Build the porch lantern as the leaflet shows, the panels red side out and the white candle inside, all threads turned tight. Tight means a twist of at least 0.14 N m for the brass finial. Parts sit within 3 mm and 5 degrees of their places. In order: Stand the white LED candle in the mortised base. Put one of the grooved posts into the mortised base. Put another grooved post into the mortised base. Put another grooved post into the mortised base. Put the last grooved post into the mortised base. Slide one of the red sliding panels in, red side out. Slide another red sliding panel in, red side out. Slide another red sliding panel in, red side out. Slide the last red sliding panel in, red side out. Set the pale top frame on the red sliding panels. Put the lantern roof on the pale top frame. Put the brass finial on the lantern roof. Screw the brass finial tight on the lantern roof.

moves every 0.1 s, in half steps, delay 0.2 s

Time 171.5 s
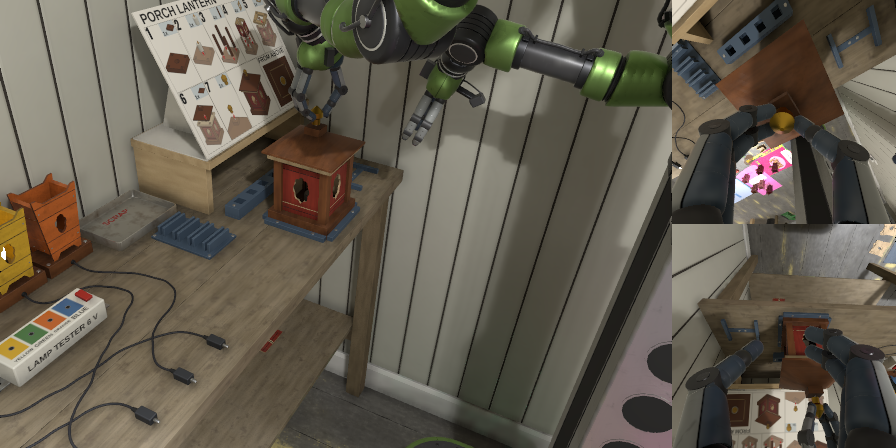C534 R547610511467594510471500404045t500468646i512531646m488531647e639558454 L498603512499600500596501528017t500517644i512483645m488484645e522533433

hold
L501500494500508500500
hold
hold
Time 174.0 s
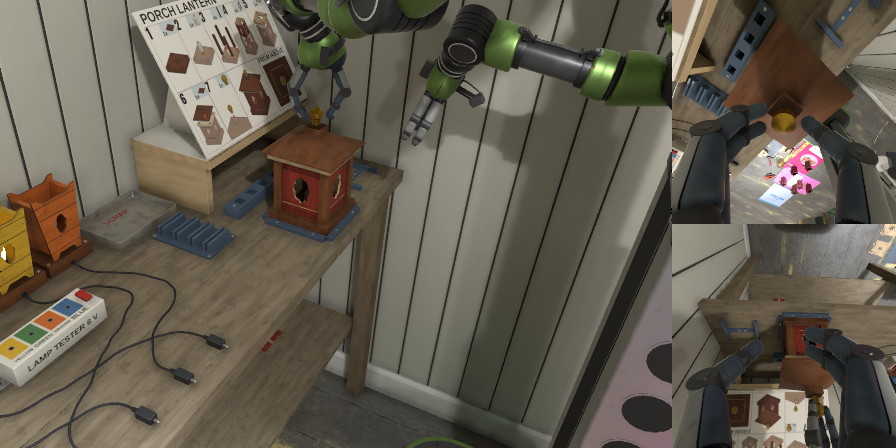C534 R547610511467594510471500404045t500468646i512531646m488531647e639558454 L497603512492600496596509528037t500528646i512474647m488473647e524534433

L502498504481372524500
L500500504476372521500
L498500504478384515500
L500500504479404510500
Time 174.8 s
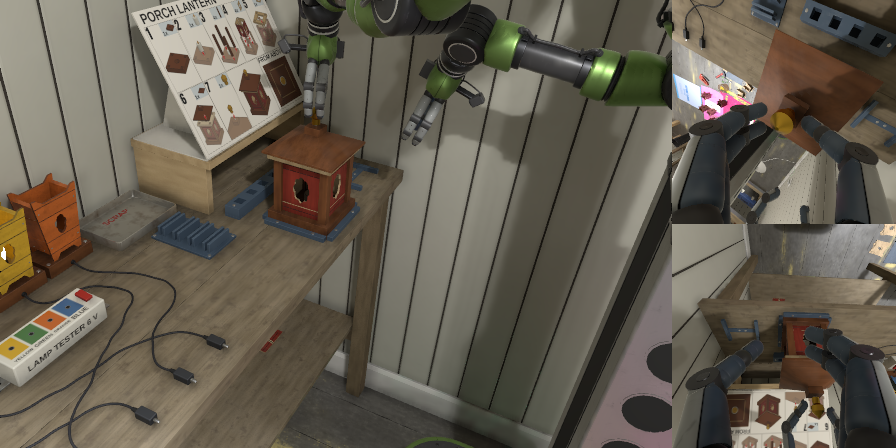C534 R547610511467594510471500404045t500468646i512531646m488531647e639558454 L497603513497593463508537592037t500528646i512473647m488473647e529531438

L502498496
hold
hold
Lt500495500i500505500m500508500
Lm500510500
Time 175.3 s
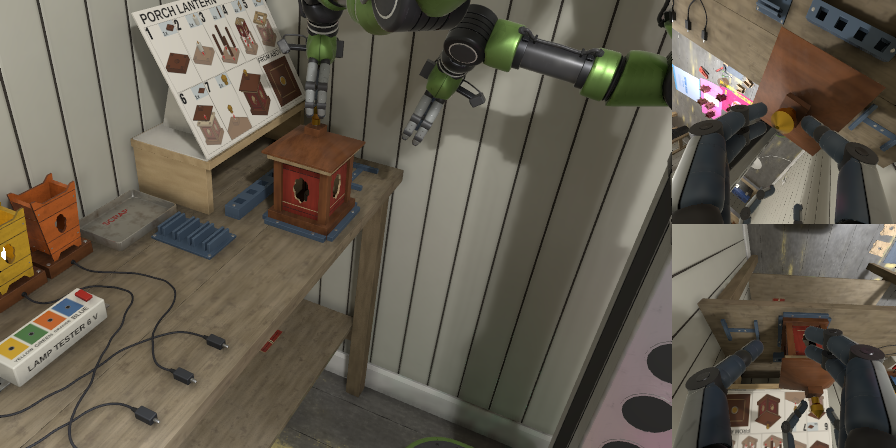C534 R547610511467594510471500404045t500468646i512531646m488531647e639558454 L497603513497593462506538592037t500528646i512473647m488473647e529531438

Lt500495500i500505500m500505500
Lt500495500i500505500m500505500
Lt500495500i500505500
Lt500496499i500503499m500504499
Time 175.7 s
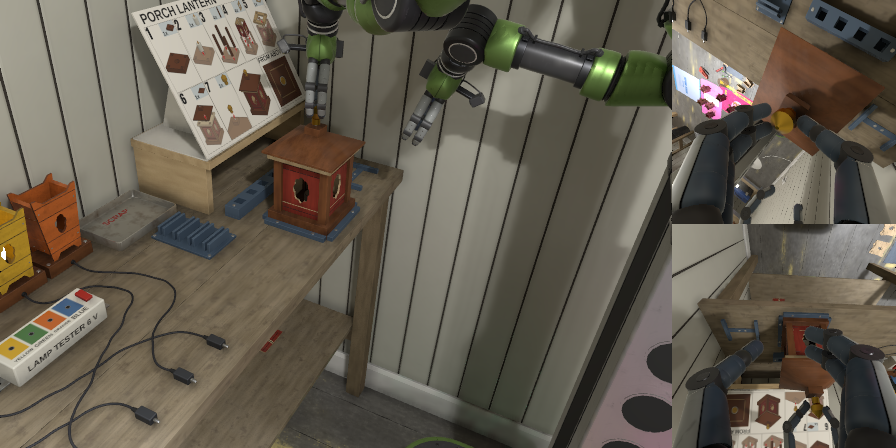C534 R547610511467594510471500404045t500468646i512531646m488531647e639558454 L497603513497593462506538592025t500522646i512479647m488481647e529531438

Lt500489496i500508497m500509497
Lt500485494i500510496m500512496
L502500496500512500500t500487495i500509497m500510496
L504500496500534500500t500487495i500509497m500511496
L505500493500566500500
L507500493502598500500
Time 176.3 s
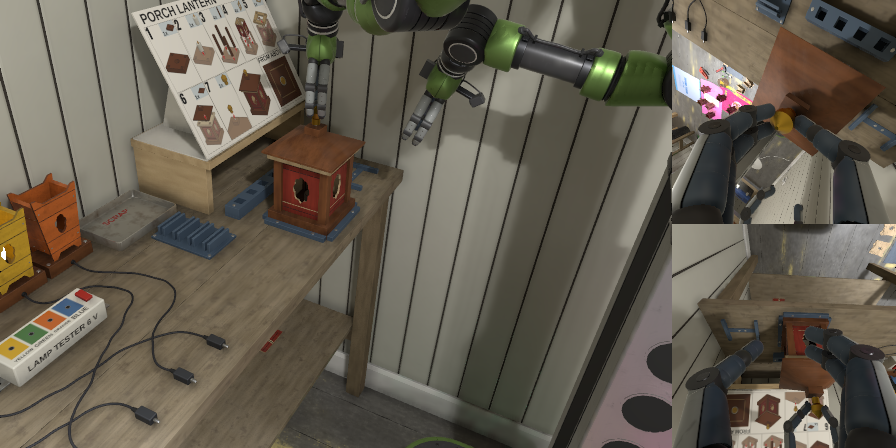C534 R547610511467594510471500404045t500468646i512531646m488531647e639558454 L497603513496593462510538592020t500519645i512482646m488483646e530531438

L507500493500620500500i500510497m500512496
L507500493500632500500
L505500491500636500500
L505500491500636498500
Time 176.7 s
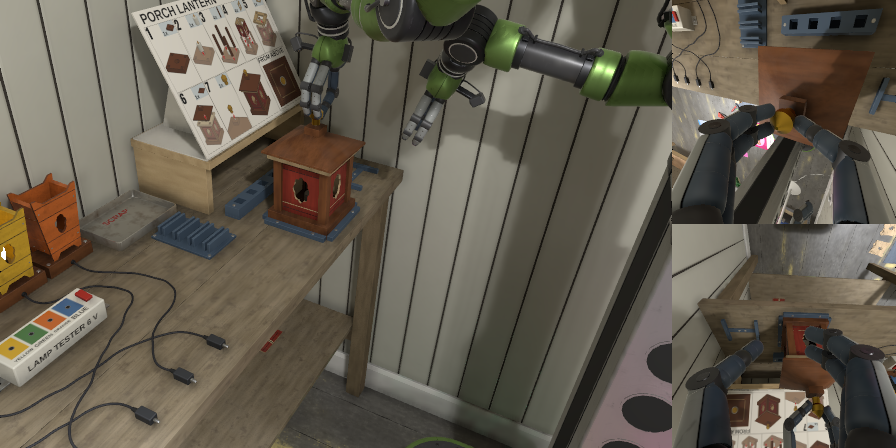C534 R547610511467594510471500404045t500468646i512531646m488531647e639558454 L498603513476593471558538572020t500519645i512482646m488483646e532535435

L503500490500636498500
L501500490500636498500
L499500490500638500500
L497500490498638500500
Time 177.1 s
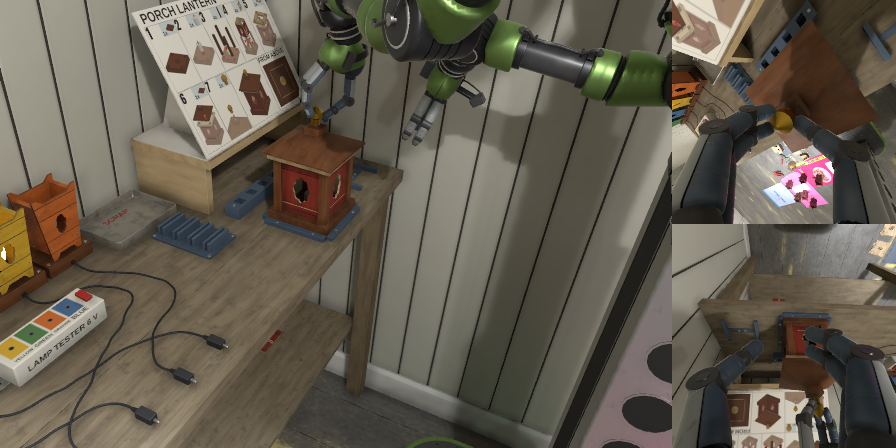C534 R547610511467594510471500404045t500468646i512531646m488531647e639558454 L498603512462593497592538508020t500519645i512482646m488483646e534540431

L497500492498638500500
L495500493498636500500
L495500493498636500500
L493500495498636502500
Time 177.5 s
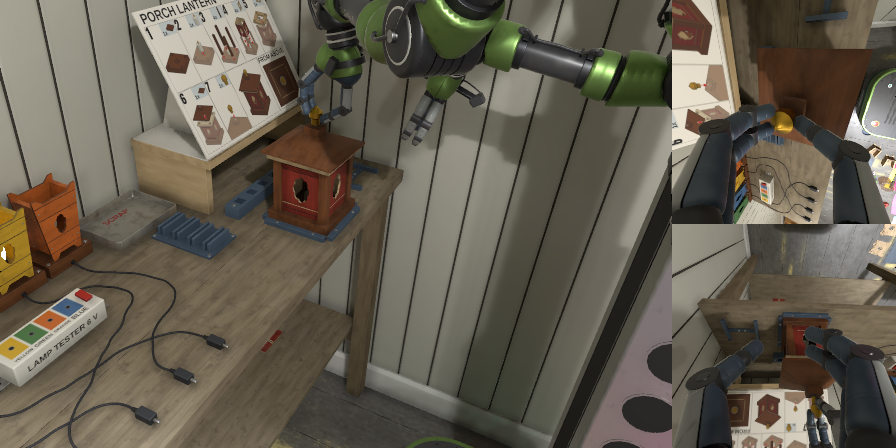C534 R547610511467594510471500404045t500468646i512531646m488531647e639558454 L498604512472593526569538438019t500519645i512482646m488483646e533543428

L494500497498638502500
L494500497500638502500
L494500499500638500500
L494500499498636500500
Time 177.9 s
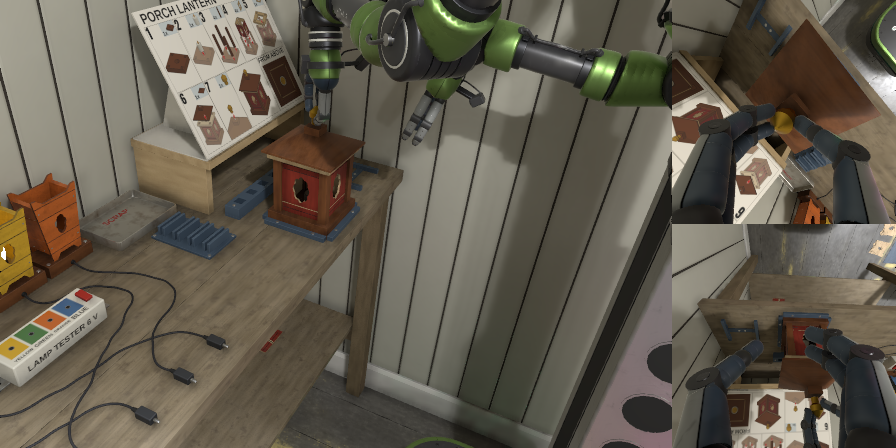C534 R547610511467594510471500404045t500468646i512531646m488531647e639558454 L497604511499592538503538408019t500519645i512482646m488483646e531542427

L496498500498636502500
L496498502500638502500
L498500502500638502500
L498500504500638502500
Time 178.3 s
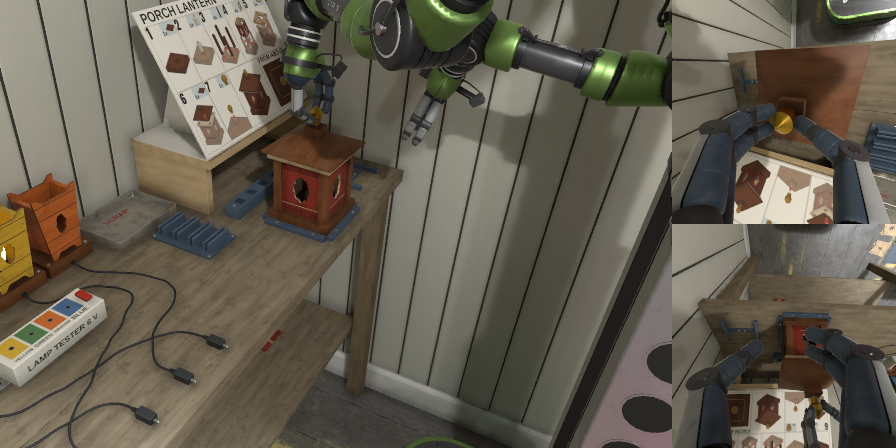C534 R547610511467594510471500404045t500468646i512531646m488531647e639558454 L497604512527593527435538434019t500519645i512482646m488483646e529539430

L500500502500624502500
L500498502500604502500
L500498500502572502500
hold
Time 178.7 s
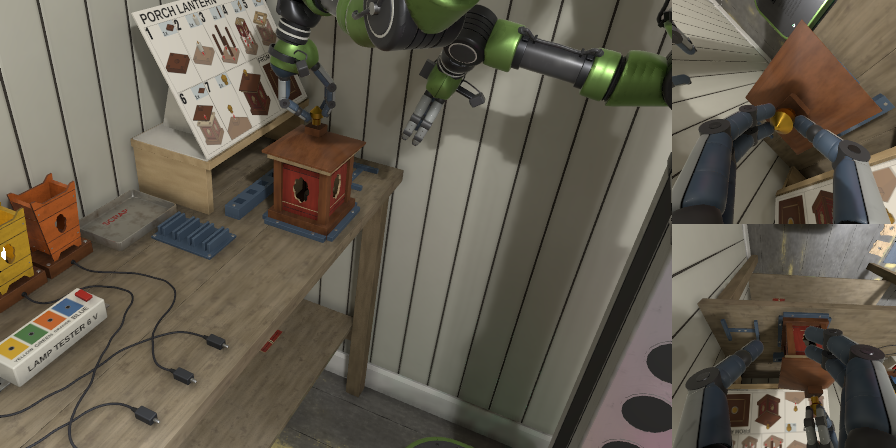C534 R547610511467594510471500404045t500468646i512531646m488531647e639558454 L497604512538593500407538498019t500519645i512482646m488483646e527534435

L502500498502514500500
hold
hold
hold
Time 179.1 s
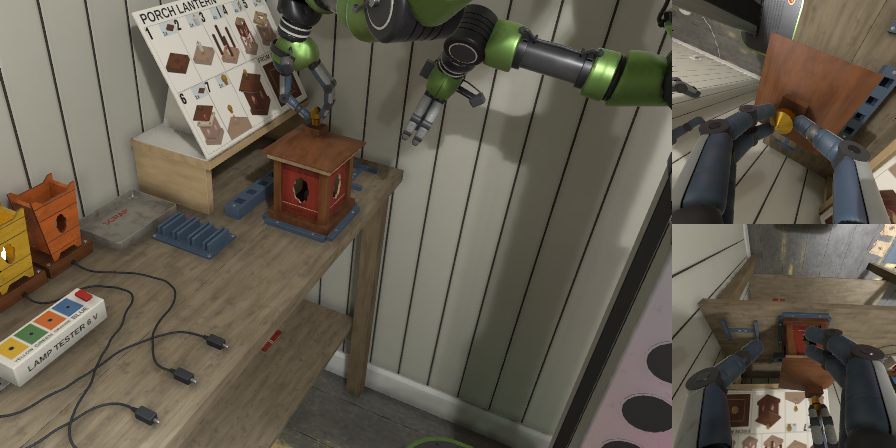C534 R547610511467594510471500404045t500468646i512531646m488531647e639558454 L497604512536593492410537520019t500519645i512482646m488483646e527534435

Lt500490497i500507498m500509497
L502498496t500497499i500503499m500503499
Lt500501500i500499500m500499500
Lt500502500i500498500m500498500
Lt500503500i500497500m500497500
Lt500504500i500496500m500496500
Lt500507500i500494500m500492500
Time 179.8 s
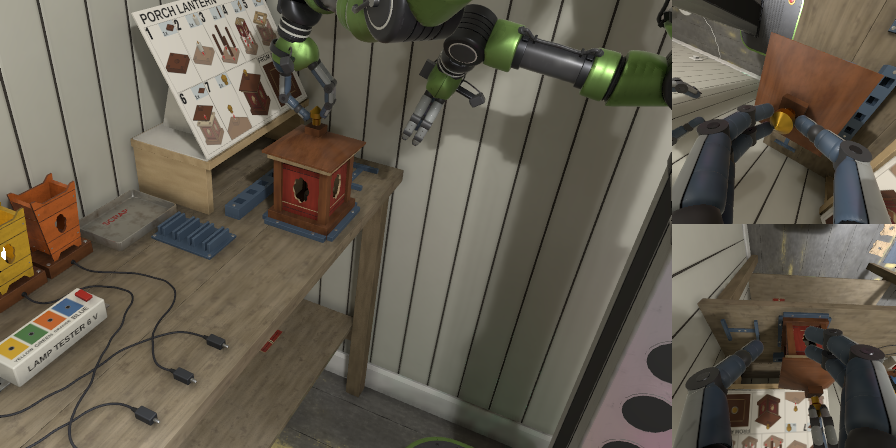C534 R547610511467594510471500404045t500468646i512531646m488531647e639558454 L497604512537593492410538520025t500522645i512480646m488480646e527534435

Lt500505500m500494500
Li500496500
hold
hold
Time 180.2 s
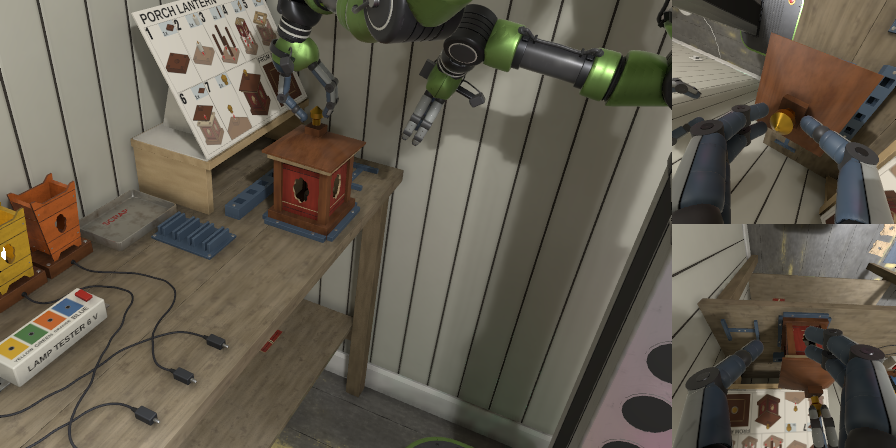C534 R547610511467594510471500404045t500468646i512531646m488531647e639558454 L497604512537593492410537520037t500528645i512473646m488473647e527534435

hold
L502498498500498500500
L502498496500478500500
L501496494500452500500
L501498490500418500500
L503498490500390500500
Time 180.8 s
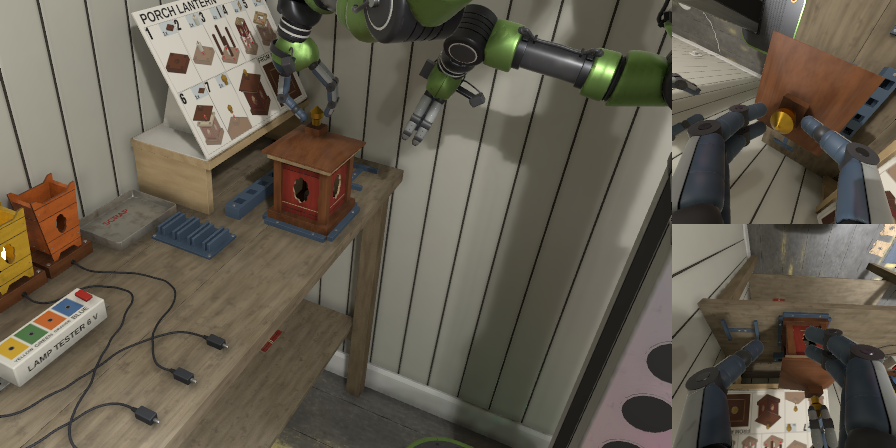C534 R547610511467594510471500404045t500468646i512531646m488531647e639558454 L497604512537593496408538510038t500528645i512473646m488473647e528534434

L503498490500372500500
L503498490500366500500
L505498491500364500500
L507500493500364500500
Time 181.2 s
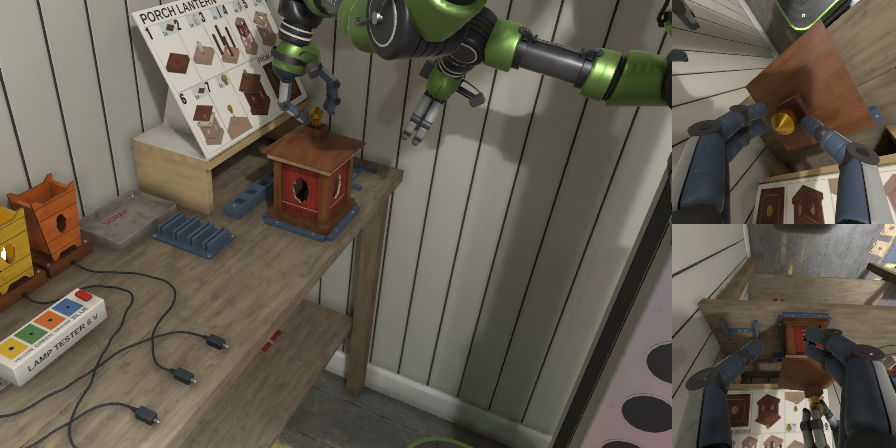C534 R547610511467594510471500404045t500468646i512531646m488531647e639558454 L497603512531593521423538449038t500528645i512473646m488473647e529539430

L507498493498362500500
L507498495500362500500
L507498495500364500500
L508500497500364498500
